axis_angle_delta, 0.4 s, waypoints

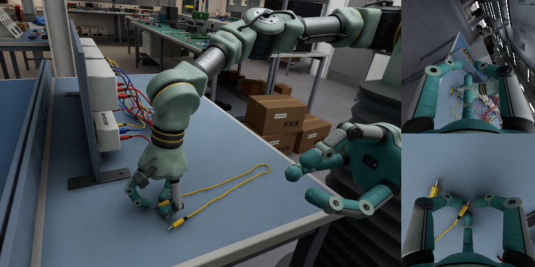R 682 -155 2, 13 4 -99, 28 -96 0, 24, tips 0 -20 133, 17 10 133, -18 10 132. L 570 74 215, 99 -14 -10, 10 -1 99, 26, tips 0 21 147, 19 -11 147, -18 -11 147. Base. Camera 801 231 384, -42 -79 -46, -90 43 8

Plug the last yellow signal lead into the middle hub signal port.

right position: 0.0 0.0 -0.1; rotation: -0.16 -0.87 -0.47 0.2; gripper: 0.9; thumb: 0.0 0.8 0.0; index: -0.8 -0.5 0.0; middle: 0.7 -0.3 0.1
left position: 0.0 0.0 0.0; rotation: 0.06 0.16 0.98 0.8; gripper: 2.7; index: 0.0 0.0 0.0; middle: 0.0 0.0 0.0
base: 0.0 0.0 0.0
